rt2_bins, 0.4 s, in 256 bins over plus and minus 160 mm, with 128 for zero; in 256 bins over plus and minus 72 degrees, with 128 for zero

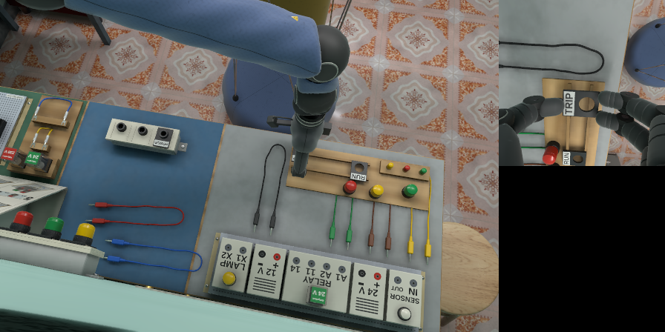R 637 50 53, 4 1 -100, -99 10 -3, 43, tips 0 -35 159, 15 30 159, -15 30 159. Base. Camera 1008 -26 949, -34 -5 -94, -9 100 -2

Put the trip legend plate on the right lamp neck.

0 123 66 158 133 109 127 190 128 128 128 128 128 128 128 128 128 128 128 128
